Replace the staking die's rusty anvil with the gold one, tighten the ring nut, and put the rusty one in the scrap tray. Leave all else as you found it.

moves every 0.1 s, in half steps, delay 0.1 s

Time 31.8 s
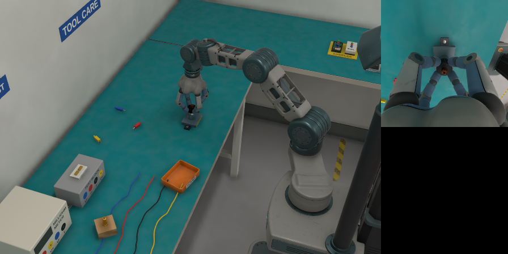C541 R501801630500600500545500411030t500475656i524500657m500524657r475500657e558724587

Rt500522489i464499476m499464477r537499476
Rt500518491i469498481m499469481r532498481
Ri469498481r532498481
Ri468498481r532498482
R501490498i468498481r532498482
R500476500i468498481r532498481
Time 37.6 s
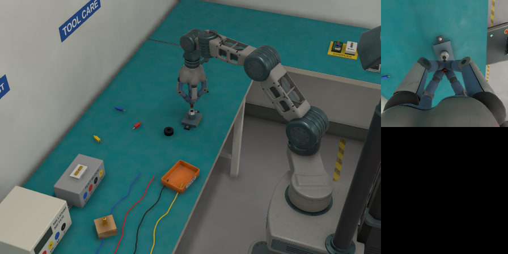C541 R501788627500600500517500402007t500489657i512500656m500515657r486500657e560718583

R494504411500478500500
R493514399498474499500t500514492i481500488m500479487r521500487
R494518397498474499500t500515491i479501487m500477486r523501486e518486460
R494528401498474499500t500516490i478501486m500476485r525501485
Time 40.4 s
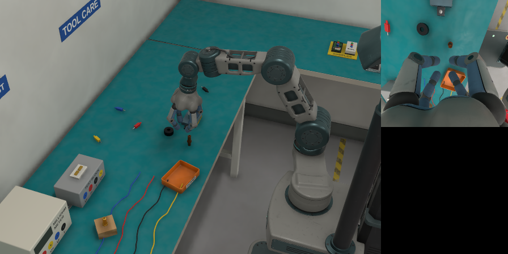C541 R491784581486599502551508414036t500473657i528500658m500528657r473500658e570708563

R446484409501488532500
R446486409501488529500
R446488409501486524500
R445492411502486520500
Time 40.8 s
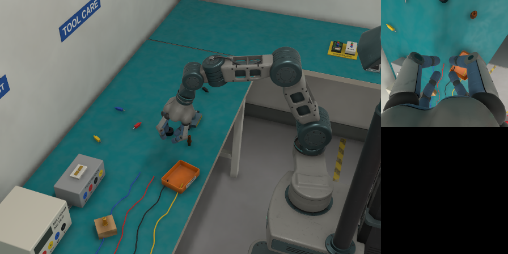C541 R480781564467595501555520419036t500473657i528500658m500528657r473500658e572706558

R443494410499486516500e476512475
R442496412498488511500
R444498413497488505500
R442500412498486499500
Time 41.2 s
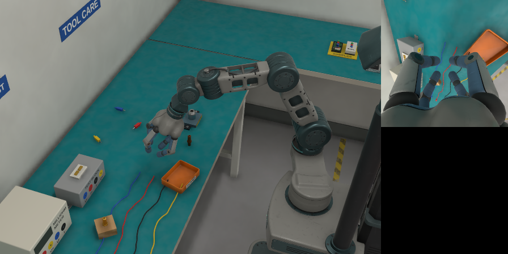C541 R468780546457590497560526424036t500473657i528500658m500528657r473500658e567708553

R443502410500486496500
R442504409502488489500
R441506411503488483500
R439506409506488480500
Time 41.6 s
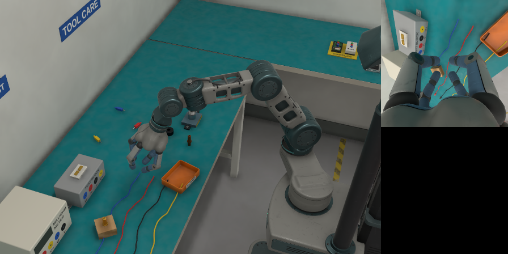C541 R456780527461592493568524430036t500473657i528500658m500528657r473500658e551712546

R439506409508488476500
R439508409507488474500
R439510409508488472500e371562409
R446510416508490476500
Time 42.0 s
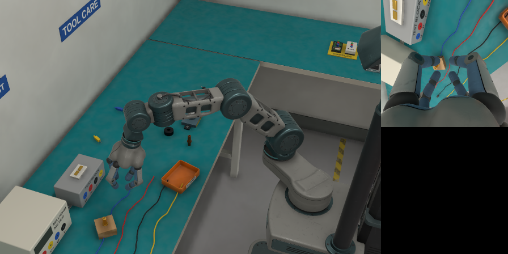C541 R444781508478597495577514437036t500473657i528500658m500528657r473500658e527720533

R458514431507492481500
R467514448505492484500
R475520461504494486500e450516421
R484528476504496490500e473500445
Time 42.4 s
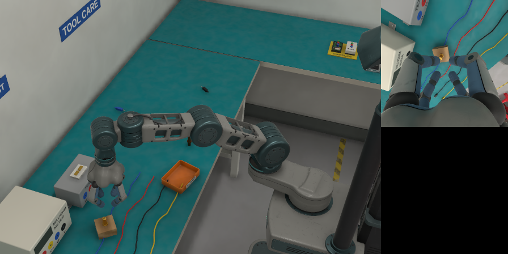C541 R434784493496600499583503444036t500473657i528500658m500528657r473500658e504733511

R494526487503496495500e490490468
R499514502e499490487
R500504500e502492494
R500500500500500500500e499494497
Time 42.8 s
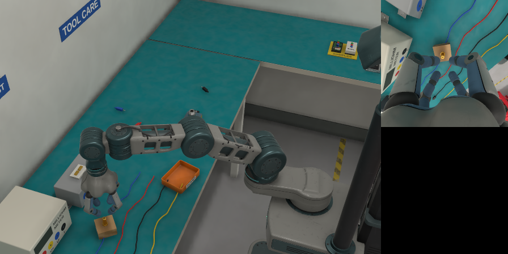C541 R433789491500600500584500445036t500473657i528500658m500528657r473500658e502732507

R500500500e498498499
Re499500502
hold
hold
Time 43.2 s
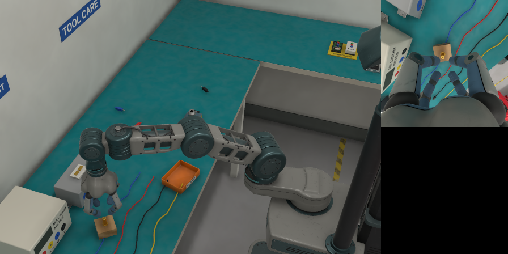C541 R432789490500600500584500445036t500473657i528500658m500528657r473500658e502732507

R495514504t500504500i494500500m500496500r505500500
R490532505e492508509
R492554505t500504501i494500500r505500500e495502508
R497564501t500504501i494500500m500496501r505500500e498502506
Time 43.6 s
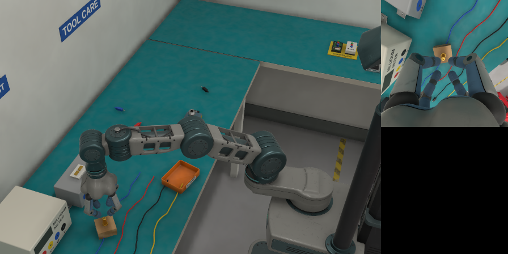C541 R431793491500600500584500445030t500476657i523500658m500525657r477500658e501733508

R500560500t500505500i494500500m500496501r505500500e498506506
R499546502t500506500i494500500m500495501r505500500
R500526500t500506500i494500500m500494500r505500500
R501510498t500506500i494500500m500494500r505500500
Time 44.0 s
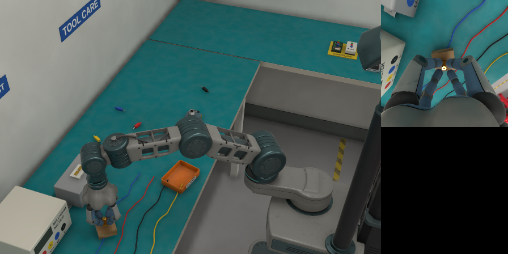C541 R431804491500600500584500445021t500481658i517500658m500521658r482500658e501734509

R500502500t500506499i494500499m500493499r505500499
R501502503t500501499i499500499m500494499
Rm500494499r501500499
R500502500t500505498i492500496m500494497r507500497
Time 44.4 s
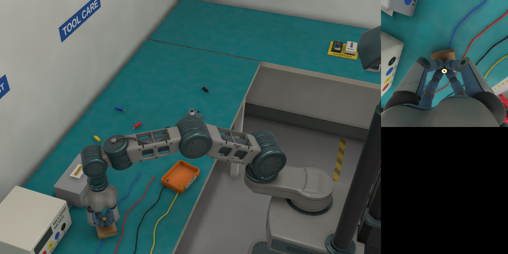C541 R431805491500600500584500445010t500485658i514500658m500514658r485500658e501734509

Rt500513495i482500491m500486492r516500492
Rt500518490i474500484m500478485r525500485
Rt500518489i473500483m500476484r526500484
R500490500
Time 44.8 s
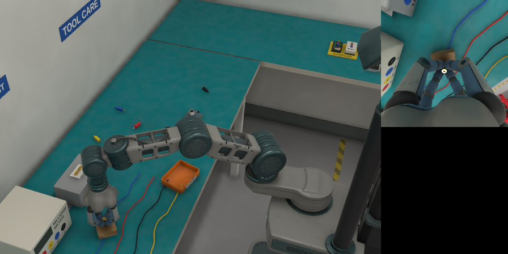C541 R431806491500600500584500445007t500487657i512500657m500513657r486500657e501734509

R500472500t500517490i474500484
R500450500
R502434501
R505426510501502503500
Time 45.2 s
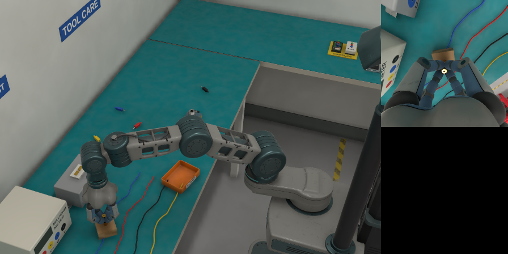C541 R431798491500600500584500445006t500487657i512500657m500513657r486500657e501732509

R515430528500508507500
R530446554499514513500
R542466583499520521500
R551480599498524525500
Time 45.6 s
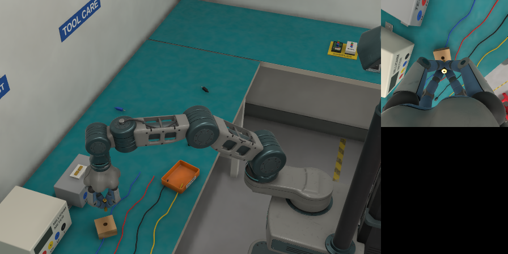C541 R434787497494600500581505441006t500487657i512500657m500513657r486500657e508723513

R555484601497526527500
R554486598497526527500
R553488600497524527500
R553488600499524523500
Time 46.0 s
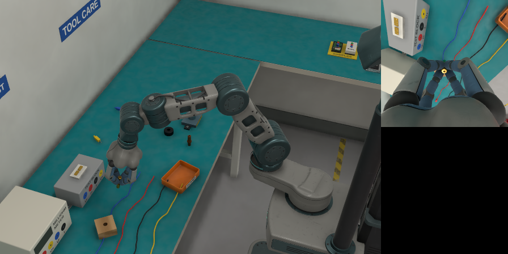C541 R445783520473596502564520426006t500487657i512500657m500513657r486500657e536706533

R555490601501526522500
R553492600501526517500
R551494599501526513500
R550494600502526508500e561492538
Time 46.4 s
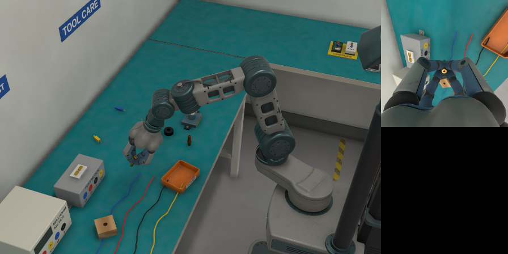C541 R455781538460591507548528417006t500487657i512500657m500513657r486500657e550701541

R549496599502526504500
R550498600502526501500
R549500599501526498500
R550502600499526494500
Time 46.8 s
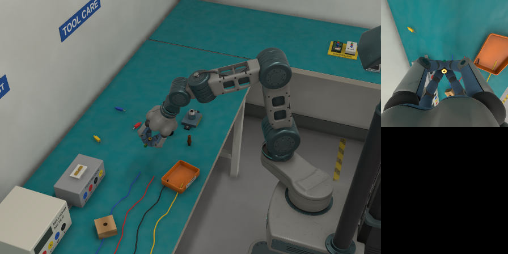C541 R467780562459589517528531409006t500487657i512500657m500513657r486500657e563700549

R549502602496526491500
R548504601495526490500
R546506600491524487500
R548506601488524485500
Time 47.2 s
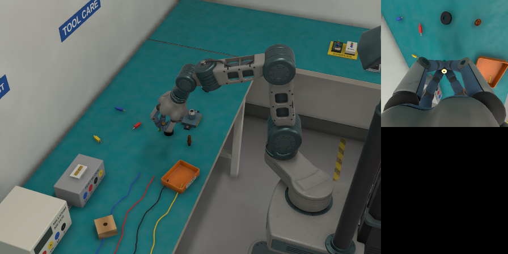C541 R476780581466592521514527405006t500487657i512500657m500513657r486500657e566700553

R548508601486524484500
R548508601485524483500i474499484r525499484
R546508603485524483500i474499484r525499484
R548510604485524483500i474499484r525499484
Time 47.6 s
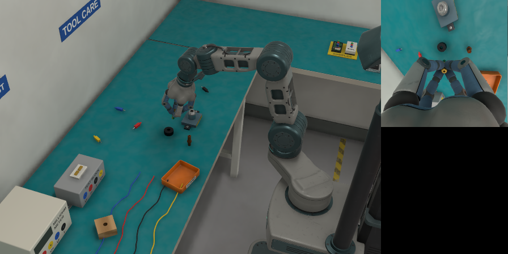C541 R488782604482597515498515401006t500487657i512500657m500513657r486500657e561703563

R548510601485524483500i474499484r525499484
R543516593485522483500i474499484r525499484
R535530579485520486500i474499484r525499484
R524538553489516491500t500516491i474499484r525499484
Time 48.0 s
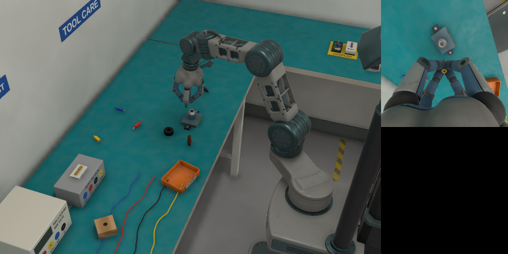C541 R498785624496600505483504402006t500487657i512500658m500513657r486500657e555709577

R513538527493512493500i474499484r525499484
R505528508i474498484r525498484
R499516502498504499500i474498484r526498484
R500504500500502500500i474498484r526498484
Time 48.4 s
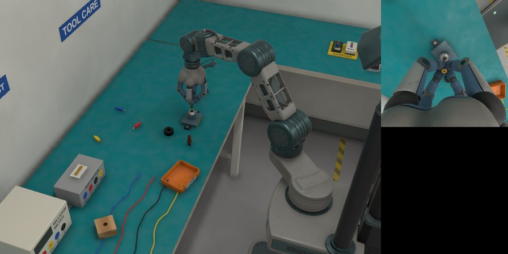C541 R501792630500600500476500403006t500487657i512500658m500513657r486500657e552713581

Ri474498484r526498484
Ri474498484r525498484
Ri474498484r526498484
Ri474498484r526498484
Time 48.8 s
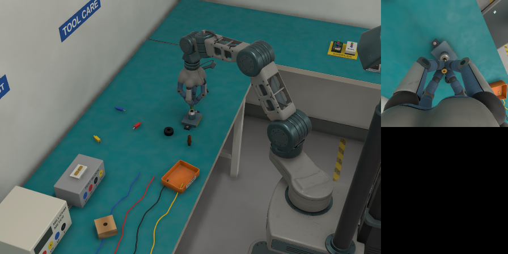C541 R501793630500600500475500403006t500487657i512500658m500513657r486500657e552713581

R500500500i474498484r526498484
R500504500i474498484r526498484
R503510499i474498484r526498484
R503512499i474498484r526498484
R500510500i474498484r526498484
R500510500i474498484r526498484
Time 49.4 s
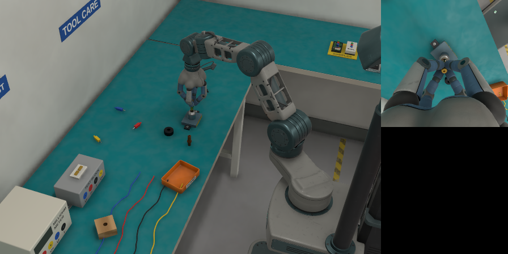C541 R501794630500600500475500403006t500487657i512500658m500513657r486500657e552713581

R500510500i474498484r526498484
R500510500i474498484r526498484
R500510500i474498484r526498484
R500510500i474498484r526498484
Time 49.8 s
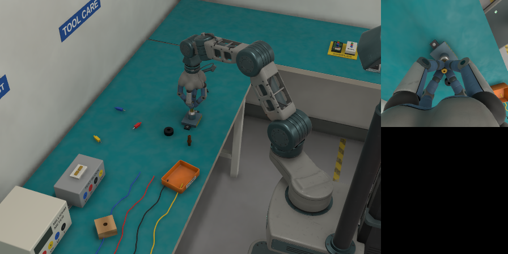C541 R501796630500600500475500403006t500487657i512500658m500513657r486500657e552713582

R500510500i474498484r526498484
R500510500i474498484r526498484
R500510500i474498484m501476485r526498484
R500510500i474498484m501476485r526498484
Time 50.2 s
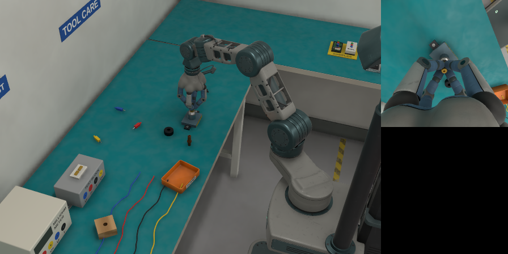C541 R501799630500600500475500403006t500487657i512500658m500513657r486500657e551714582

R500510500i474498484m501476485r526498484
R500508500i474498484m501476485r526498484
Ri474498484m501476485r526498484
R500500500i474498484m501476485r526498484
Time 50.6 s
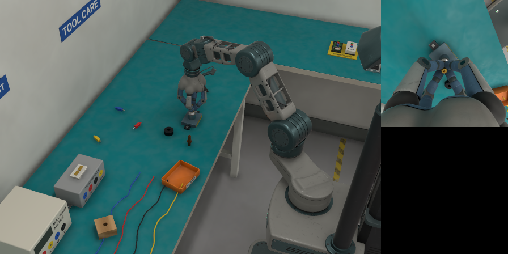C541 R501800630500600500475500403006t500487657i512500658m500513657r486500657e551714582

Ri474497484m501476485r526498484
Ri474497484m501476485r526497484
Ri474497484m501476485r526497484
Ri474497484m501476485r526497484
Ri474497483m501476485r526497483
Rt500515492i475497485m501477486r525497485
Rt500507496i488499493m500489494r512499493
Rt500499500i501500500m500501500r499500500
Rt500498500i502500500m500502500r498500500
Rt500496500i504500500m500504500r496500500
Rt500489499i513500499m500511499r489500499
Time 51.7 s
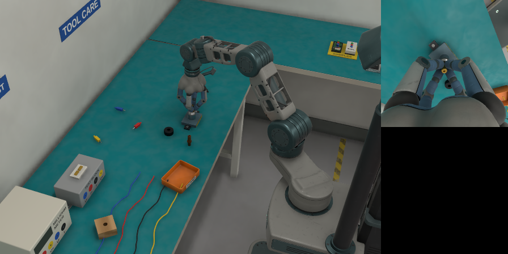C541 R501800630500600500475500403011t500485658i514500658m500515657r484500658e551714582

Rt500477500i524500499m500524500r477500500
Rt500482500i520500500m500519500r482500500
Ri512500500m500512500
hold
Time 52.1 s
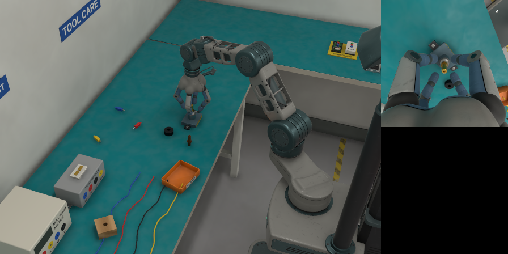C541 R501800630500600500475500403053t500464657i536500658m500536657r464500657e551714582

Rr499500500
R500498500
hold
R500486500
R500470500
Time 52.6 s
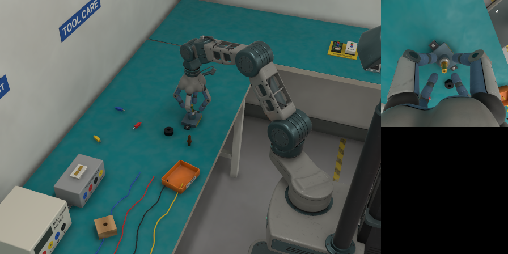C541 R501800630500600500475500403054t500464657i537500658m500537657r463500657e551714582

R494450494500496500500
R485436486500488500500
R471448475500478500500
R457476463500470500500
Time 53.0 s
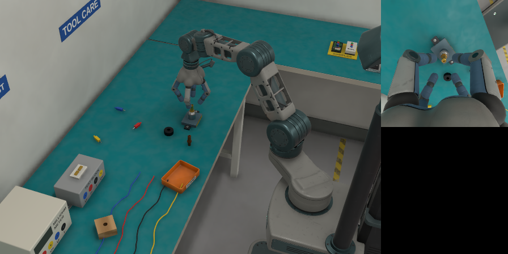C541 R499789628500600500481500402054t500464657i537500658m500537657r463500657e552712580

R448498455500464500500
R447506453500462500500
R447510453500460500500
R446514454500462500500
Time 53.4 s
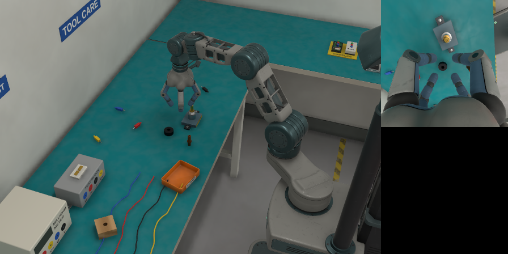C541 R487788617500600500510500401054t500464657i537500658m500537657r463500657e545713576

R450532456500464500500
R460554463500470500500
R473562476499480502500
R486552489499490502500
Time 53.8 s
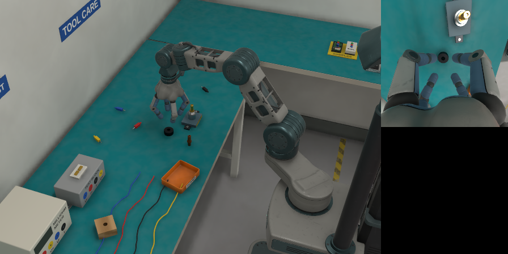C541 R479796610500600500530500405054t500464657i537500658m500537657r463500657e540716574

R498530496
R502514501
hold
hold
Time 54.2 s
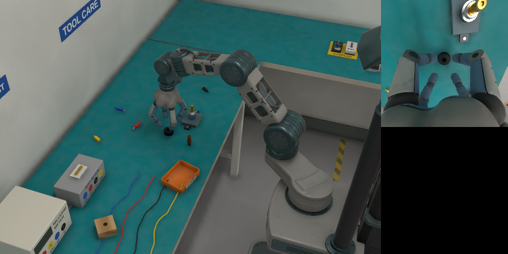C541 R478802610500600500533500406054t500464657i537500658m500537657r463500657e538717574

hold
R501500498
R500510500
R500524500t500505500i495500500m500496500r505500500
R499540502
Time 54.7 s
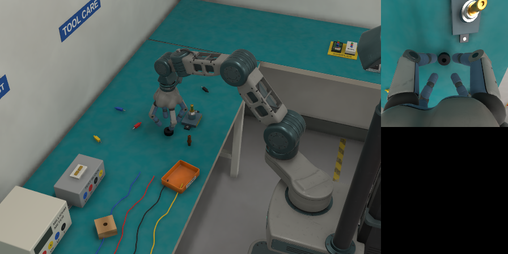C541 R478803610500600500533500405054t500464657i537500658m500537657r463500657e538718574

R499548502i495500500m500496500r505500500
R500544500t500505500i495500500m500496500r505500500
R501532498i495500500m500496500r505500500
R500518500t500505500i495500500m500496500r505500500
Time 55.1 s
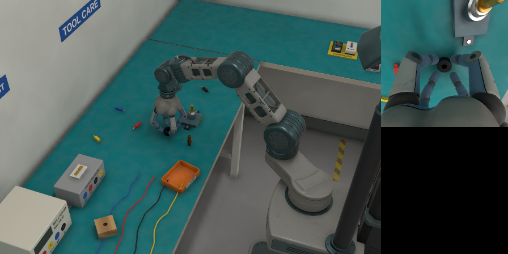C541 R478812610500600500533500405044t500469657i531500658m500532657r469500657e536720576

R500508500t500505500i495500500m500496500r505500500
Rt500505500i495500500m500496500r505500500
Rt500499500i499500500m500496500r500500499
Rm500499500r499500499
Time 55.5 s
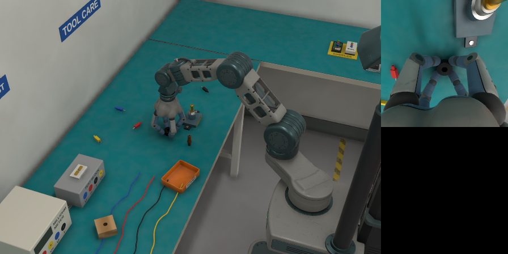C541 R478814610500600500533500405035t500473658i527500658m500527658r473500658e535721576

Rt500512495i482500492m500484493r519500492
Rt500524488i466500481m500470483r534500481
R500492500t500520490i470500483m500473485r530500484
R500476500t500522489i467500480m500469482r533500481
R500452500500502500500
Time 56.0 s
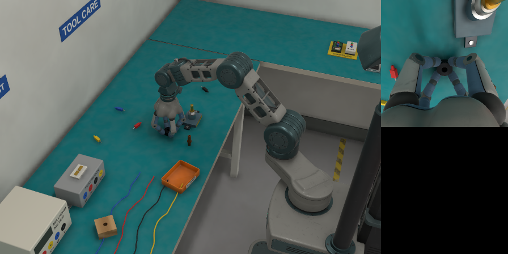C541 R478814610500600500533500405030t500476657i525500657m500525657r475500657e536721576

R502430501
R511416509
R527414524501502498500t500524487i464500477m500465478r537500477
R547430542501504498500t500527485i460500473m500462475r540500473
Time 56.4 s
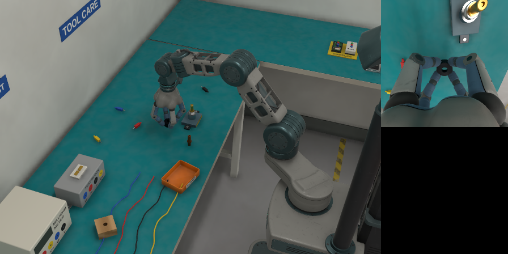C541 R479801610499600500532500405030t500476657i524500657m500525657r475500657e539717574

R565454555498504499500t500529483i457500469m500459471r543500469
R572472562
R573480565500502500500
R560494552500502500500
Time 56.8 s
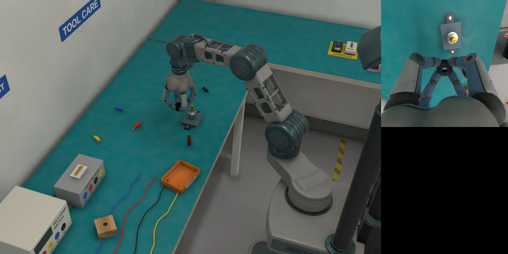C541 R493789623500600500530500404030t500476656i524500657m500525656r475500657e550713578

R543512537
R525526520501502498500
R509528508501502498500
R502522501
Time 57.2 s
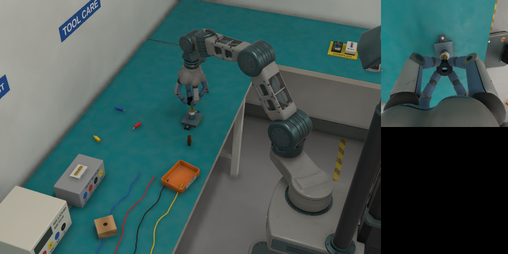C541 R501792629500600500528500404030t500476656i524500657m500525656r475500657e553713581

R500512500
R500504500
hold
hold
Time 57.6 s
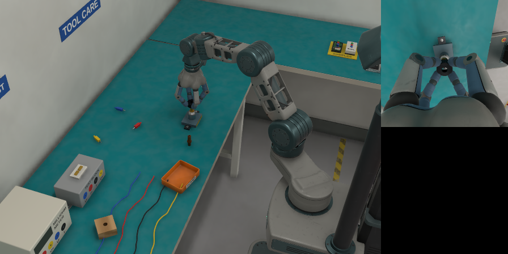C541 R501795629500600500528500404030t500476656i524500657m500525656r475500657e552713581

hold
R500500500
R500504500
R499506502
R500508500i457501469r543501469
R500508500
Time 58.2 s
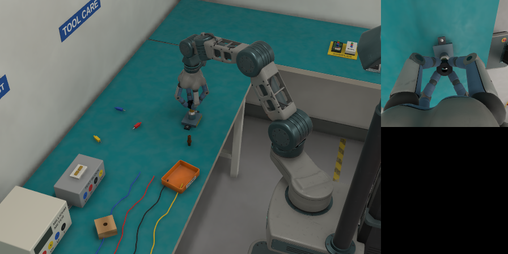C541 R501796630501600500528500404030t500476656i524500657m500525656r475500657e552714582

R500508500i457501469r544501469
R500510500i457501469r544501469
R500510500i457501468r543501468
R500508500i457501468r543501468
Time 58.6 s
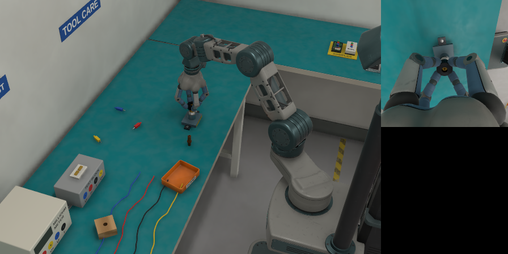C541 R501798629501600500528500404030t500476656i524500657m500525656r476500657e552714582

R500508500i457501468r543501468
R500510500i457501469r543501469
R500510500i457501469r544501469
R500508500i457502468r544502468
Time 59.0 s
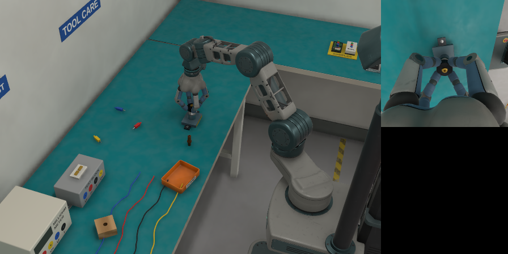C541 R501800630500600500528500404030t500476656i524500657m500525656r476500657e551715582

R501508498i457502468r544502468
R501510498i457502468r544502468
R500510500i457502469r544502468
R500506500i457502469m501459471r544502468
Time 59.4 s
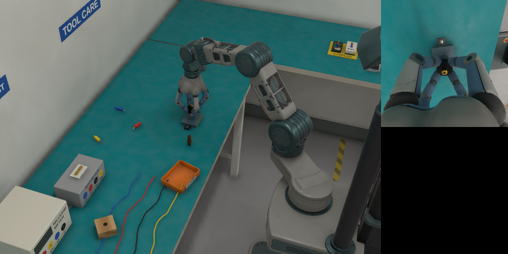C541 R501802630501600500528500404030t500476656i524500657m500525656r476500657e551715583

R500502500i457502468r544502468
Ri457502468r544502468
Ri457502468r544502468
Ri457502468r544502468
R500500500500508500500i457502468r544502468
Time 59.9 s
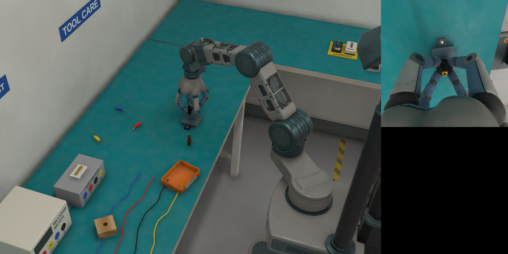C541 R501803630500600500528500404030t500476656i524500657m500525656r476500657e551715583

R500502500500544500500i457502468m501459471r544502468e503502502
R500502500500582500500i457502469m501459472r544502468
R500502500500602500500i457502469m501459472r544502468
R500502500500606500500i457502469m501459472r544502468
